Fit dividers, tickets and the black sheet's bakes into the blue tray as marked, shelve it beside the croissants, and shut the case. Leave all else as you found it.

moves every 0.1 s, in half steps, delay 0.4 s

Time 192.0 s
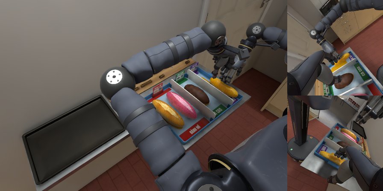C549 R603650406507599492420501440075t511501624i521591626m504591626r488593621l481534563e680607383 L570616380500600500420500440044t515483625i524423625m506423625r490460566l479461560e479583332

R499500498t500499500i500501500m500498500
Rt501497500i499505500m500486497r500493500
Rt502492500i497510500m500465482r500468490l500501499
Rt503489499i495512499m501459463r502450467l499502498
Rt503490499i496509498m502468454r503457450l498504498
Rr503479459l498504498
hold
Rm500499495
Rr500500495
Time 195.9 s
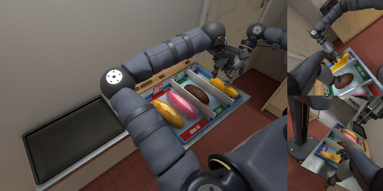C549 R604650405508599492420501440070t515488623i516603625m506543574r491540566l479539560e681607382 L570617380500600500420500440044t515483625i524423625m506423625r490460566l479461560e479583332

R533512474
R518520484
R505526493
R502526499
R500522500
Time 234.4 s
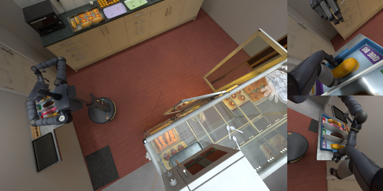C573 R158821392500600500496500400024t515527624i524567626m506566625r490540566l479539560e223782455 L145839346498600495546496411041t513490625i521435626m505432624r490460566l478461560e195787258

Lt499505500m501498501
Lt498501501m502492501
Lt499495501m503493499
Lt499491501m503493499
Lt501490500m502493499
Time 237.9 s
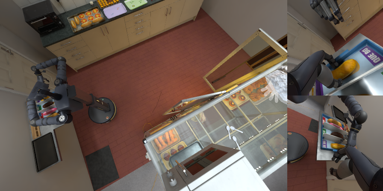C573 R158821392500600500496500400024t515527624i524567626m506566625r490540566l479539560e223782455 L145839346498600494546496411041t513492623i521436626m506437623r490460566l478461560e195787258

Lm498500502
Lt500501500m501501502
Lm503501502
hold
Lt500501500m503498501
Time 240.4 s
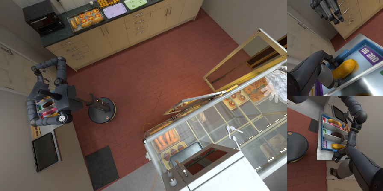C573 R158821392500600500496500400024t515527624i524567626m506566625r490540566l479539560e223782455 L145839346498600495546496411038t512489622i521436626m506437624r490460566l478461560e195787258

Lm498500503
Lm500503502
Lt502502502i500502500m503507501
Lt502499503m503507501
Lt503495503m503507500
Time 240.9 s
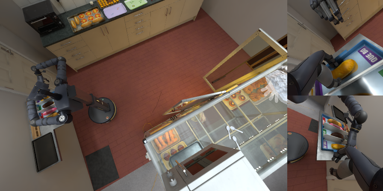C573 R158821392500600500496500400024t515527624i524567626m506566625r490540566l479539560e223782455 L145839346498600495545496411039t511489622i521436626m502434624r490460566l478461560e195787258

Lt502497501m503503500
Lm501498499
Lt500501499m499495500
Lm498495500
Lm497493500
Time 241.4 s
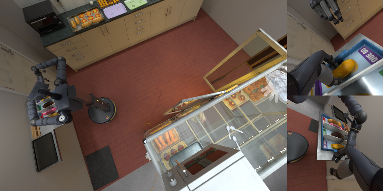C573 R158821392500600500496500400024t515527624i524567626m506566625r490540566l479539560e223782455 L145839346499600495545496411032t513487625i521437626m505443626r490460566l478461560e195787258

Lm496492500
Lm496492500
hold
Lm501497502
Lm503501502
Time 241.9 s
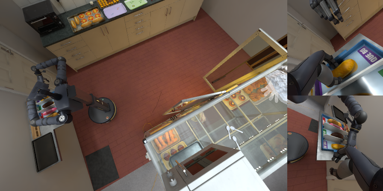C573 R158821392500600500496500400024t515527624i524567626m506566625r490540566l479539560e223782455 L145839346499600495545496411034t514488625i521438626m504439625r490460566l478461560e195787258

Lm504507501
Lm503507501
L503498500m503508500
L501486499m501503500
L500474500m499499499
L500464500m498496499
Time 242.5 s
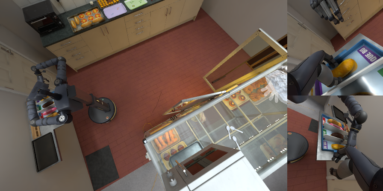C573 R158821392500600500496500400024t515527624i524567626m506566625r490540566l479539560e223782455 L145839346498600495546496411036t514488624i521438626m503435626r490460566l478461560e195787258

L500452500
L500438500
L500436500
L500450500
L500468500e503480500
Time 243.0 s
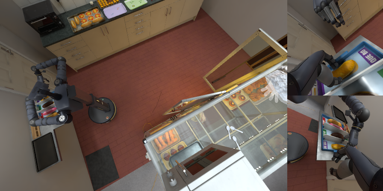C573 R158821392500600500496500400024t515527624i524567626m506566625r490540566l479539560e223782455 L145835346498600495545496411033t514488625i521438626m505440625r490460566l478461560e195785258

Le501484501
hold
hold
Lt501491500i502493500m502491500
L501500499t501495500i503486500m502485500
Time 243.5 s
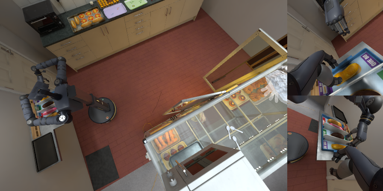C573 R158821392500600500496500400024t515527624i524567626m506566625r490540566l479539560e223782455 L145821346498600495545496411034t514488625i521438626m504438625r490460566l478461560e195778258

hold
hold
hold
hold
L500500497
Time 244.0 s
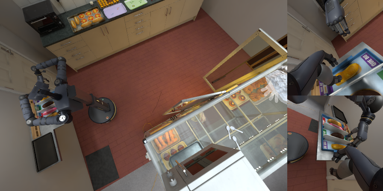C573 R158821392500600500496500400024t515527624i524567626m506566625r490540566l479539560e223783455 L145821346499600495545496411036t515482625i522432626m506431625r490460566l478461560e195777258

R488492495499512501500 L509498478500500503500
R475484488496528504500 L519496452498500509500
R464478480495542506500 L528494428496500513500
R458474475495550506500 L537494412495500514500
R454472474492552506500 L541494405494500516500e535482402
R451470474492554506500 L538494405494500516500e544482402
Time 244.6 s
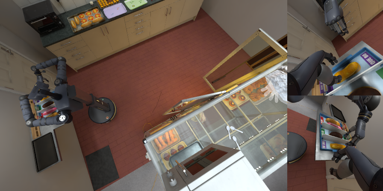C573 R156820392500600499490499401024t515527624i524567626m506566625r490540566l479539560e223783455 L146820343497600494546496411044t515482624i524424626m506423625r490460566l478461560e196777256

R451470477493556507500 L537494406494500516500e548486409
R451472477493556507500 L540496406494500516500e554492411
R452472475493554507500 L540496406494500516500e560492417
R454472474492554506500 L538496405494500516500
R452474472492556506500 L538496405494500516500
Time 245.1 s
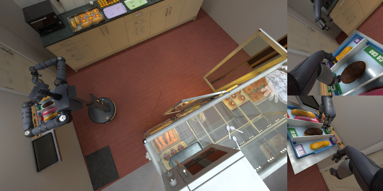C573 R144813385493600495446492416024t515527624i524567626m506566625r490540566l479539560e222782454 L155819319482598489546499411044t515482624i524424626m506423625r490460566l478461560e204773231

R453476471493556507500 L538494405494500516500
R459484468490554507500 L537496406494500516500
R463492466485554508500 L537496406494500516500
R469502463478552507500 L540496406494500516500e605506442
R473508459473548505500 L538496408494500516500
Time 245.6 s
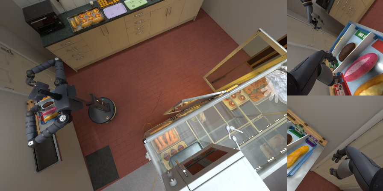C573 R130806378484599494413483455024t515527624i524567626m506566625r490540566l479539560e212783452 L165817293466593484546502411044t515482624i524424626m506423625r490460566l478461560e221772208

R478516456471548506500 L531496428496500513500
R480520454471548506500 L519498452498500509500
R480524454471548506500 L507500477
R481526453471548506500e438516449
R482526451472548507500
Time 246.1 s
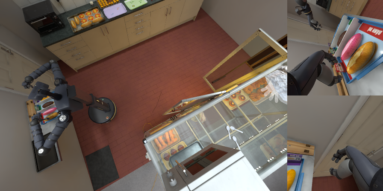C573 R121805368474596486403474503024t515527624i524567626m506566625r490540566l479539560e196785444 L175816268452585479546504411044t515482624i524424626m506423625r490460566l478461560e249775191

R482522451471546508500 L500500500
R482524451471546506500
R484524453471548506500
R482524451471548506500
R482524451471546506500
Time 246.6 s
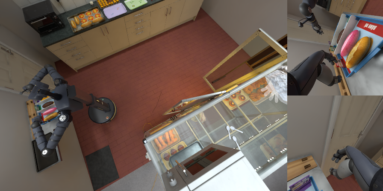C573 R115811354460588475417476551024t515527624i524567626m506566625r490540566l479539560e180790431 L176816264450584479545505411044t515482624i524424626m506423625r490460566l478461560e257777188

R487518461476536505500e470520435
R492512473485524505500
R497506489493512502500
R500502497
hold
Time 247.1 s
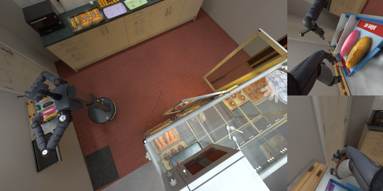C573 R110818341444578473448492585024t515527624i524567626m506566625r490540566l479539560e166799411 L176816264450584479546505411044t515482624i524424626m506423625r490460566l478461560e257777188

hold
hold
B494500501
B481500502
B465500503
B453500504
